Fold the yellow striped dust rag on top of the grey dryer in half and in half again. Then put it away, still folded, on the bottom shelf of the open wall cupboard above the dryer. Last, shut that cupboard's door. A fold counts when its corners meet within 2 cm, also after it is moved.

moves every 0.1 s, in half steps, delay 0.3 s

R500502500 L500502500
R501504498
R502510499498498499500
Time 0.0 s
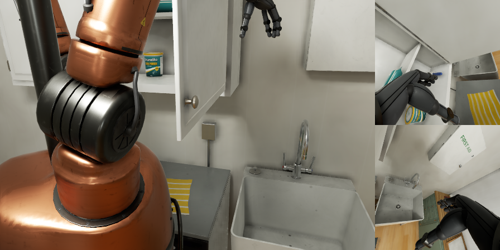C519 R548508438499600499588501547081t513490603i518589604m503590605r489590602e497459354 L454491511499600499412499453080t513510603i518411604m503411605r489410602e402459432

R506520500496494501500
R512532502492492500500e521510506
R516544501489488501500e530514505
R521556498489484503500e536518505
R524564497489482503500e541520502
R525570495489480503500e548526500 L501502498
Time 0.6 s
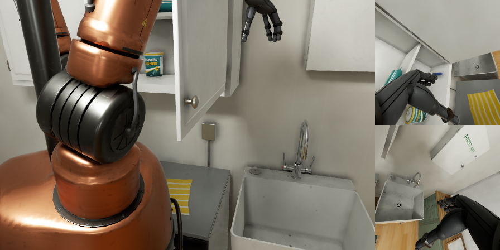C519 R550512438500600496587502550081t513490603i518589604m503590605r489590602e499460355 L454491511499600499412499453080t513510603i518411604m503411605r489410602e402459432

R525572493490476505500e554530495
R524574491492474506500e558536488
R525570487494474506500e560538481
R528566483498476506500e561542472
R529558482503476505500e557544465
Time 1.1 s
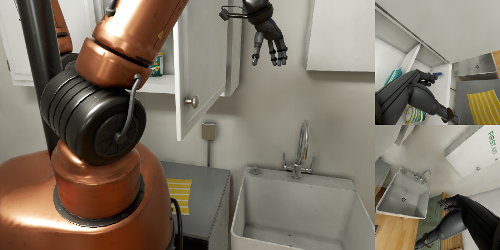C519 R556529437498599485576511564081t513490603i518589604m503590605r489590602e512467355 L454491511499600499412499453080t513510603i518411604m503411605r489410602e402459432

R527548479506476506500e553546457
R525538478510478503500e548544452
R528528477510482501500e540544450
R528520475513486500500e534542450
R528512477513488498500e526536449
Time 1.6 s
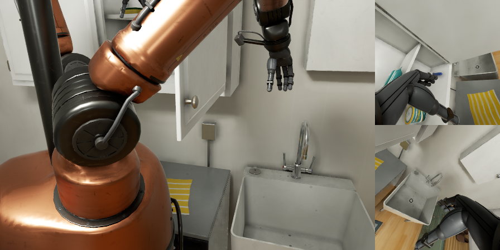C519 R563545433496599484558515580081t513490603i518589604m503590605r489590602e528479348 L454491511499600499412499453080t513510603i518411604m503411605r489410602e402459432

R523506478511490497500e520530456
R521502479509492497500e514526462
R518502482509496498500e509520469
R512500489507498498500e504512480
hold
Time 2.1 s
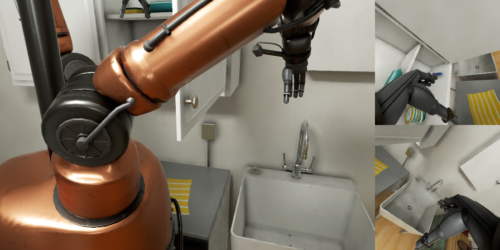C519 R571549427498600495547505588081t513490603i518589604m503590605r489590602e537490335 L454491511499600499412499453080t513510603i518411604m503411605r489410602e402458432

R501502498
hold
hold
hold
hold
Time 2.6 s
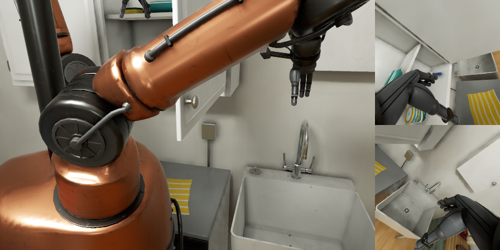C519 R574549424500600500545500589081t513490603i518589604m503590605r489590602e538493330 L454491511499600499412499453080t513510603i518411604m503411605r489410602e402459432

hold
R498504499
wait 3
R500506500 L498506499
R500510500e500508500 L498510499e500506500
R500518500e500514500 L500516500e502516501
R500524500e498520499 L500524500e502524501
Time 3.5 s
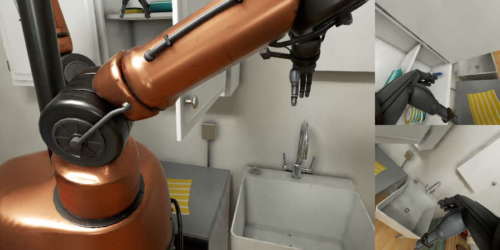C519 R574549424500600500545500589081t513490603i518589604m503590605r489590602e538493330 L454491511499600499412499453080t513510603i518411604m503411605r489410602e402459432

R500528500e498526499 L500530500e502528501
R498536499e498532499 L500536500e502534501
R498542499e498536499 L501542498e500540500
R500548500e498540499 L501548498e500542500
R500552500e500540500 L498552499e500542500
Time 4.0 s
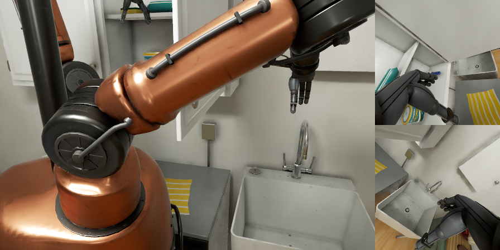C519 R574555424500600500545500589081t513490603i518589604m503590605r489590602e539498330 L454497511499600499412499453080t513510603i518411604m503411605r489410602e402463432

R500550500e500540500 L498550499e500542500
R500546500e498538499 L500546500e500542500
R498546499e498538499 L500546500e502542501
R498544499e498540499 L500546500e502542501
R500544500e498540499 L500544500e502542501
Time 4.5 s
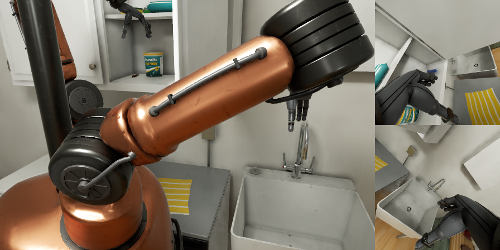C519 R574567424500600500545500589081t513490603i518589604m503590605r489590602e539510330 L454510511499600499412499453080t513510603i518411604m503411605r489410602e402475432

R500544500e498538499 L501544498e500542500
R500542500e498538499 L499542498e500542500
R498542499e498538499 L498542499e502542501
R498544499e498540499 L498546499e502542501
R501544498e498540499 L500544500e501542502
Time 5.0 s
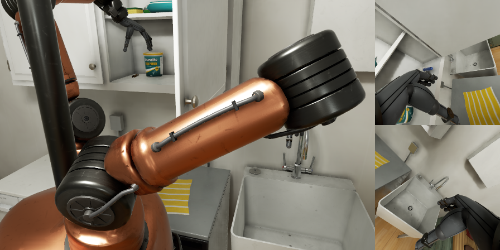C519 R574579424500600500545500589081t513490603i518589604m503590605r489590602e539521330 L454521511499600499412499453080t513510603i518411604m503411605r489410602e402486432

R501546498e498540499 L500544500e501542502
R500544500e498538499 L500544500e502542501
R500546500e498540501 L500546500e500542500
R500544500e498540499 L500544500e500542500
R498542499e498538499 L498544499e502542501
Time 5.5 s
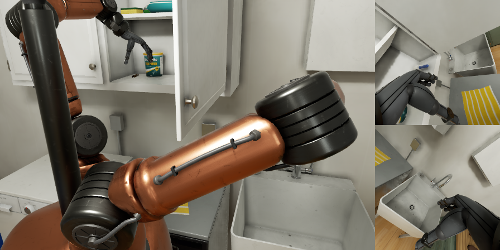C519 R574591424500600500545500589081t513490603i518589604m503590605r489590602e539533330 L454533511499600499412499453080t513510603i518411604m503411605r489410602e402498432

R498544499e498538499 L498544499e502542501
R500544500e498540499 L501544498e502542501
R500546500e500540500 L501546498e500542500
R500544500e498538499 L500544500e500540500
R500542500e498536499 L500542500e501540502
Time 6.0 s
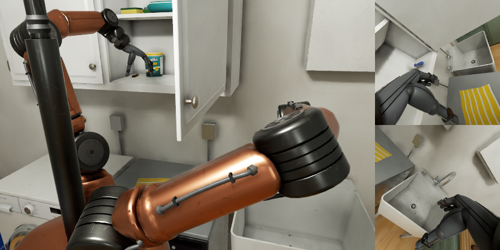C519 R574602424500600500545500589081t513490603i518589604m503590605r489590602e539544330 L454545511499600499412499453080t513510603i518411604m503411605r489410602e402509432

R500538500e498536499 L500540500e501540502
R498542499e498538499 L498542499e502540501
R498542499e498538499 L498542499e502540501
R500542500e498538499 L500542500e502540501
R500542500e498538499 L500544500e502540501
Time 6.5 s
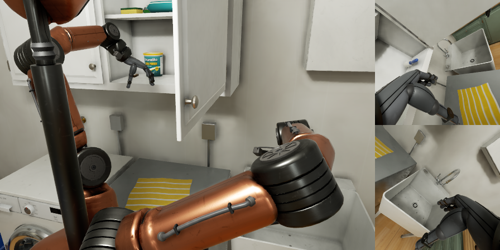C519 R574613424500600500545500589081t513490603i518589604m503590605r489590602e539556330 L454556511499600499412499453080t513510603i518411604m503411605r489410602e402520432

R500544500e498538499 L500544500e500542500
R500542500e498538499 L501542498e499542502
R500542500e498538499 L499542498e500540500
R498544499e498536499 L498544499e502540501
R498544499e498536499 L500542500e502540501
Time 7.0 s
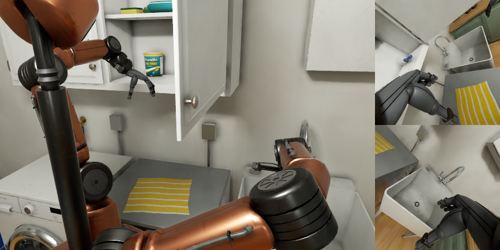C519 R574625424500600500545500589081t513490603i518589604m503590605r489590602e539567330 L454567511499600499412499453080t513510603i518411604m503411605r489410602e402531432

R500542500e498538499 L500542500e501540502
R500540500e498538499 L500542500e502540501
R500542500e498538499 L500542500e502540501
R500540500e498536499 L500540500e502540501
R500536500e496536499 L500536500e501540502
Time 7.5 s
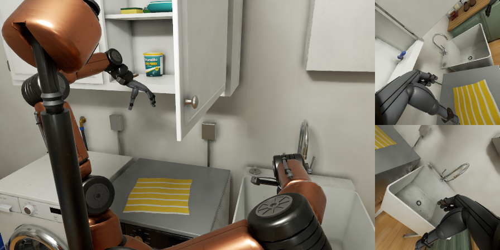C519 R574636424500600500545500589081t513490603i518589604m503590605r489590602e539578330 L454578511499600499412499453080t513510603i518411604m503411605r489410602e402543432

R498528499e496532499 L498530499e503538503
R499522498e496522499 L498522499e502528501
R501516498e498512499 L500516500e502516501
hold
hold
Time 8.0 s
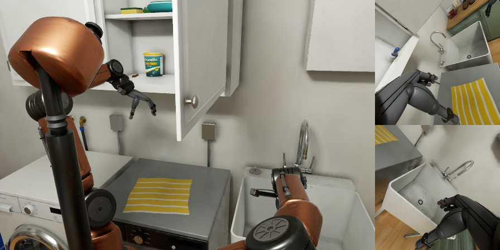C519 R574645424500600500545500589081t513490603i518589604m503590605r489590602e539588330 L454587511499600499412499453080t513510603i518411604m503411605r489410602e402553432

hold
hold
L504524499500496500500t500493501i500508501m500508500r500508500
L512548502500492500500t500489501i500512501m500512500r500512500
L519574506500486500500t500487501i500513500m500512500r500512500
L527594508500482500500t500496500i500501500m499500500r500506500
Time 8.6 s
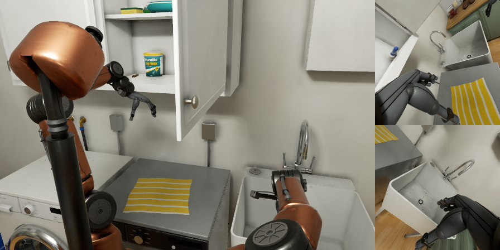C519 R574646424500600500545500589081t513490603i518589604m503590605r489590602e538590329 L454588511499600499412499453080t513510603i518411604m503411605r489410602e403555432

L529602509500482500500t500488500i500506500m500503500r500506500
L529602509500482500500t500496500i500504500m500505500
L527602508502480499500i500504500m500505500
L527602506502480499500t500496500i500502500m500501500
L527602506500482500500t500501500i500499500m500502500
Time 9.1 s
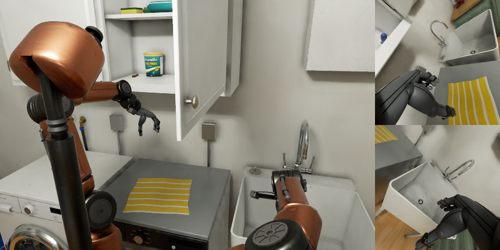C519 R574646424500600500545500589081t513490603i518589604m503590605r489590602e538590329 L460608512499600499418499442061t513497605i518424606m503421605r490424602e404555432

L529602509500482500500i500499500
L528602511500480500500i500499500
L527596508502480501500
L519572506502486501500
L511546503501492498500
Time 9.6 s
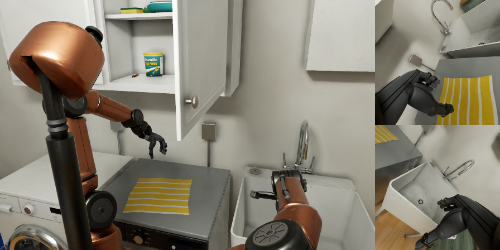C519 R574646424500600500545500589081t513490603i518589604m503590605r489590602e538590329 L467635514500600499430499429053t513493605i518427605m503427605r490427602e412555441

L508534502501494498500
L508532502500494500500
L510534501500494500500
L510536501500494500500
L511540499500492500500e553500504
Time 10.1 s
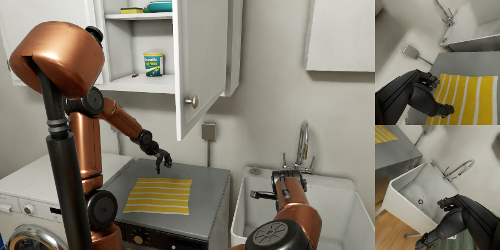C519 R574646424500600500545500589081t513490603i518589604m503590605r489590602e538590329 L472653516500600500439500421054t513494605i518427605m503427605r490427602e420558450

L511536499500492500500e573498493
L511532499502492501500
L508530500502494501500
L505532504500494500500
R498502501 L505532504500494500500
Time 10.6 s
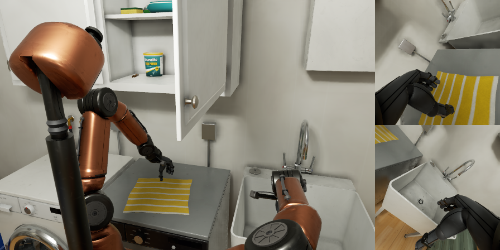C519 R574646424500600500545500589081t513490603i518589604m503590605r489590602e538590329 L474661516500600499443499418054t513494605i518427605m503427605r490427602e432559454

L508536502500492500500
L514558502502490501500
L515580505502490501500
L511584503500494500500
L505574504
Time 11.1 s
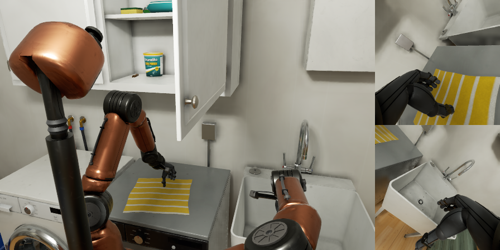C519 R574646424500600500545500589081t513490603i518589604m503590605r489590602e538590330 L477669517500600499448499414054t513494605i518427605m503427605r490427602e451562453

L500556500
L498540499
L501522498
hold
L500502500
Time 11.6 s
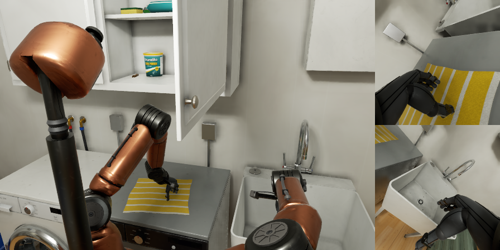C519 R574646424500600500545500589081t513490603i518589604m503590605r489590602e538590330 L479688518500600499453499412054t513494605i518427605m503427605r490427602e472578459

hold
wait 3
L500504500
hold
hold
hold
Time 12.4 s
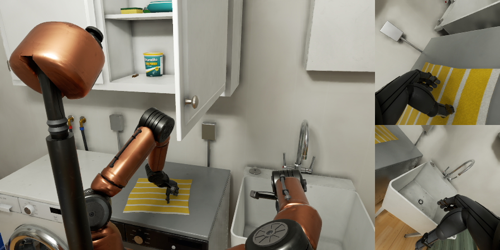C519 R574646424500600500545500589081t513490603i518589604m503590605r489590602e538590330 L479691518500600499452499412054t513494605i518427605m503427605r490427602e474580460

L498504499
L498510499
L500514500e509506497
L500514500e509506497
L500512500
L500514500
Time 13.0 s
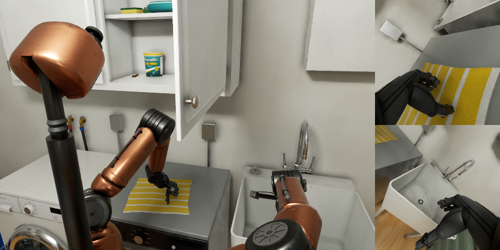C519 R574646424500600500545500589081t513490603i518589604m503590605r489590602e538590330 L479692517500600499453499412054t513494605i518427605m503427605r490427602e474581460

L500514500
L500514500
L500514500
L500514500
L500512500
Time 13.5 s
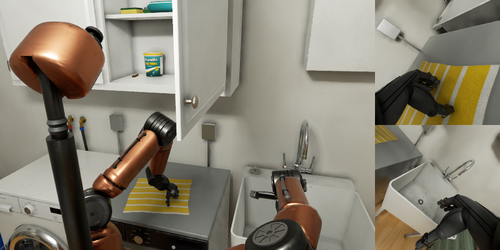C519 R574646424500600500545500589081t513490603i518589604m503590605r489590602e538590330 L479695518500600499452499412054t513494605i518427605m503427605r490427602e477584461

L500502500
L499502498500500500500
hold
hold
hold
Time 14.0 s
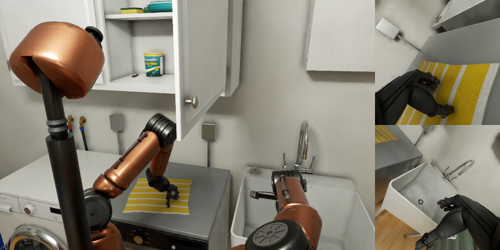C519 R574646424500600500545500589081t513490603i518589604m503590605r489590602e538590330 L479697518500600499453499412054t513494605i518427605m503428605r490427602e478586462

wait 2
L505504489
L512504474500502500500
L520506456500506500500
L528506442500508500500m501500500
L530506434500508500500
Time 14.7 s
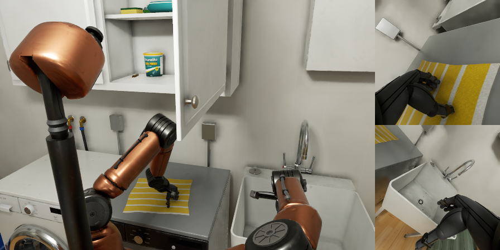C519 R574646424500600500545500589081t513490603i518589604m503590605r489590602e538590330 L479697517500600500453500412054t513494605i518427605m503427605r490427602e479586461

L531506432500506500500
L531506432500508500500
L532506435500508500500
L527506445500506500500
L519506458498506499500t502500499
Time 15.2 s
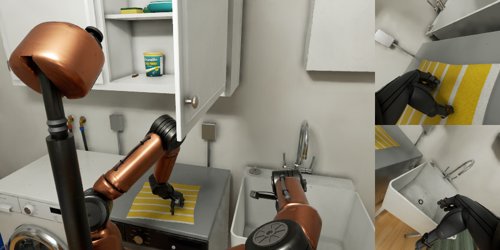C519 R574646424500600500545500589081t513490603i518589604m503590605r489590602e538590330 L486697502500600500447500415054t512494605i518427605m504427605r490427602e485584451

L512506474m499500500
hold
hold
L498506499500500500500t499500501
Li500501500
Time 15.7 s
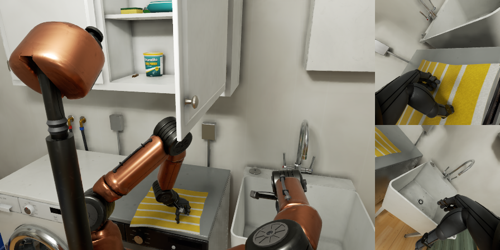C519 R574646424500600500545500589081t513490603i518589604m503590605r489590602e538590330 L492697489500600500443500418054t513494604i518427605m504427605r490427602e489583442

R498502501t500503501i500497501m500496500r500497500
R488508513500498500500t500512501i500488501m500488500r500488500 L500498500
R474514530m500488500r500488500 L498490499m501500501
R457522552500496500500t500512500i500489500m500488500r500489500 L498482501m501500500
R443528570500494500500t500507500i500498500m500498500r500495500 L497474503
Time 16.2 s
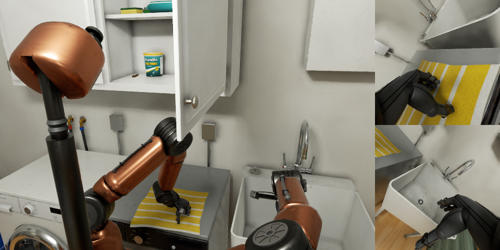C519 R574646424500600500545500589081t513490603i518588604m503589605r489589602e538590330 L492697489500600500443500418053t513493605i517427605m503427605r490427602e489583441

R436532579500492500500t500502500i500499500m500498500r500498500e506508564 L495470503
R434532580500492500500t500511500i500495500m500496500r500498500e505512566 L492466506
R434532578500492500500t500501500i500499500m500498500e501512571 L477474514500494500500
R434532578501492498500t500508500i500496500m500497500e496510574 L456486526500488500500
R434534580501492498500t500496500i500500499m500499500e492514575 L446494534500484500500
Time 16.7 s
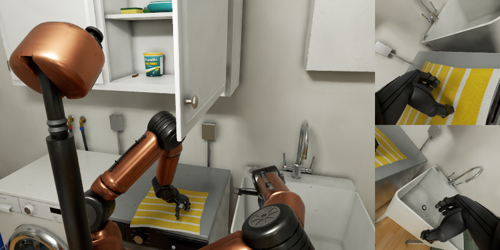C519 R562651439500600500541500591058t513505605i518575606m503576605r490575602e539591342 L492691490500600500443500418054t513494605i517428605m504427605r490427602e484577440

R434532580502494501500m500499500e489518576 L445496536500484500500e472488523
R436532579502494501500i500501500m500501500e485520577 L445498536500484500500e475492526
R436530579500492500500e481522578 L445500536500484500500
R434532578500492500500e476526578 L445502538500484500500
R434532578500492500500e470528577 L443502537500484500500
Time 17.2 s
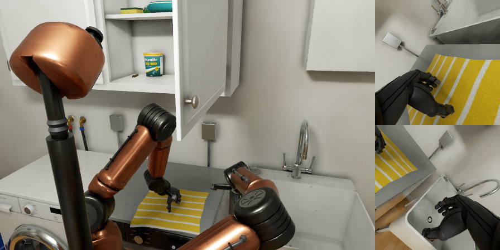C519 R544660461500600500534500594051t513508605i518572605m503572605r490573602e539596362 L481686496500600500452500413054t513494605i517428605m504427605r490427602e476572445

R434532578500492500500e464530577 L443502535500486500500
R434532578502492499500e460532578 L443502535500486500500
R436532579502492499500e454534576 L445502536502484501500
R436532579500494500500e446538574 L445502536502484501500
R437538575500494500500e441542570 L451508531500486500500
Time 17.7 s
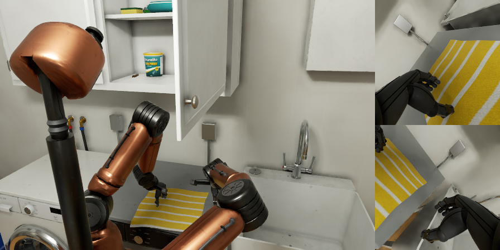C519 R526668482500600499527501596054t512506605i518572605m503573605r490573602e531604384 L466686506500600499465500406054t513494605i517428605m504427605r490427602e470573454

R444544569502492499500e443548562 L458514527500488500500
R463556547 L469516520500492500500
R483564522 L478518512500494500500
R496558505 L488518507
R500546500 L495518503
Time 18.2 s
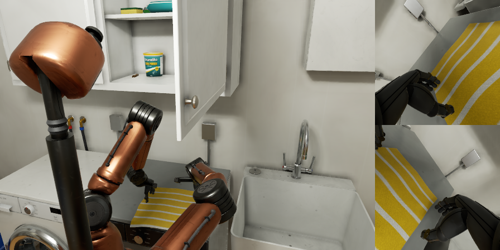C519 R510678503500600500521500598054t512506605i518572605m503573605r490573602e517616404 L452687515500600500478500402054t513494605i517428605m504427605r490427602e465575462

R500526500 L500514500
R500510500
hold
hold
R498506499 L500506500
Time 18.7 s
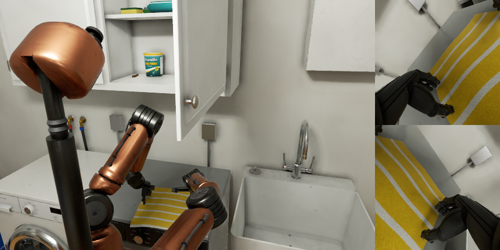C519 R507691506500600500520500598054t512506605i518572605m503573605r490573602e513624408 L449691517500600500480500402054t513494605i517428605m504427605r490427602e465579466

R496520501500498500500 L498518499500498500500
R496532501 L498528499
R498534501500498500500 L498530499
R500526500 L500526500
R500518500 L500516500
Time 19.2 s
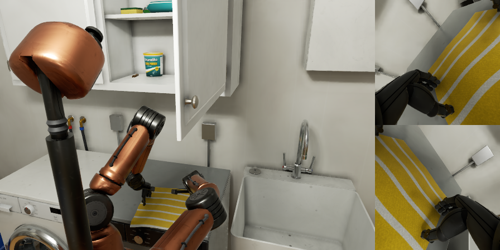C519 R507694506500600500519500598054t512506605i518572605m503573605r490573602e513625408 L449693517500600500481500402054t513494605i517428605m504427605r490427602e466580467

R501514498 L500510500
L500510500
R500512500
R500512500 Li500499500m499500501
R500512500500500500500m500499500
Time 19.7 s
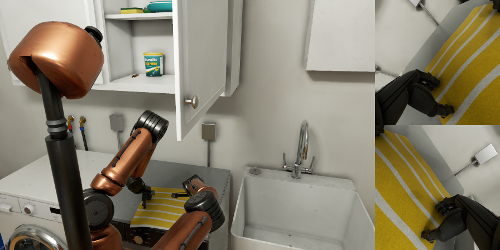C519 R507697506500600500519500598053t512507605i518572605m503573605r490573602e512628409 L449697517500600500481500402054t512494605i517428605m504427605r490427602e468585470

Rt501499500
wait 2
R500512500498500501500
R500510500496500501500 L498508499498500501500t501499499m500499500
hold
Ri500501500
Lm500498501
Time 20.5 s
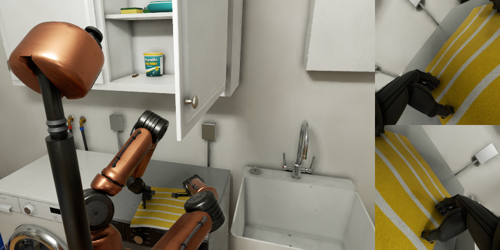C519 R507697506500600500519500598054t512506605i518572605m503573605r490573602e512629409 L449697517501600500481500402054t512495605i517427605m503428605r490427602e469585470

Lt500500501
hold
Li500501500
Rt500501500
Lt500501500
R499512498500500500500i500502500 L500508500500498500500
hold
Rm500500501 L499510498500500500500m499498501
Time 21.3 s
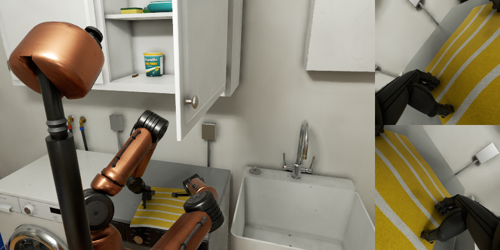C519 R507697506500600499519501598054t513506605i518572605m503573605r490573602e511629409 L449697517500600500481500402053t513493605i518427605m504428605r490427602e468585470

Lt500501500
hold
Ri500499500 L500510500
hold
Lm500498500
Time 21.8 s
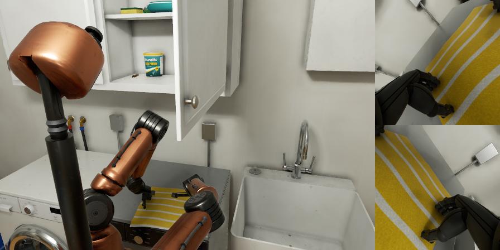C519 R507697506500600500519500598054t512506604i518574605m503573605r490573602e512628409 L449697517500600500482501402053t513494605i518428605m503427605r490427602e469585470

hold
R501510498
Rt500505500i500495500m500495500r500495500 Lt500496500i500505500m500504500r500505500
R500512500500500500500 Lm500505500
Ri500495500r500495500 L499508498t500495500i500505500r500505500
Rt500505500i500495500m500495500r500495500 Li500505500m500505500r500505500
R500510500i500495500m500495500r500495500 Lt500495500i500505500m500505500r500505500
Rt501500500i500495500m500495500r500495500 Lt500499500i500505500m500505500r500505500
Ri500495500m500495500r500495500 L500510500i500505500m500505500r500505500
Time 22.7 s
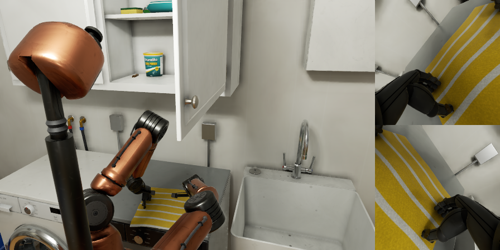C519 R506697506500600500519500598048t512508604i518568605m503568605r490568602e512628409 L449697517500600500482500402047t513492604i518433605m503431605r490432602e469585470

Ri500495500m500495500r500495500 Lt500501500i500505500m500505500r500505500
Ri500495500m500495500r500495500 Li500506500m500505500r500505500
Ri500495500m500495500r500495500 L501508498i500506500m500505500r500505500
R501512498i500495500m500495500r500495500 Li500506500m500505500r500505500
Ri500495500m500495500r500494500 Li500506500m500505500r500505500
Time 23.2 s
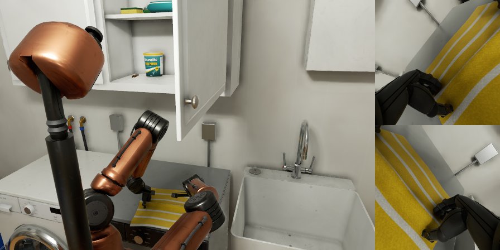C519 R506697506500600500519500598040t512508604i518561605m503561605r490560602e512628409 L449697517501600500482500402040t512492604i517439605m503439605r490440602e469585470

R501510498i500495500m500495500r500494500 Li500506500m500505500r500505500
Ri500495500m500495500r500494500 L498510499i500506500m500505500r500505500
Ri500495500m500495500r500494500 Li500506500m500505500r500505500
Ri500495500m500495500r500494500 Li500506500m500505500r500505500
R501512498i500495500m500495500r500494500 Li500506500m500505500r500505500
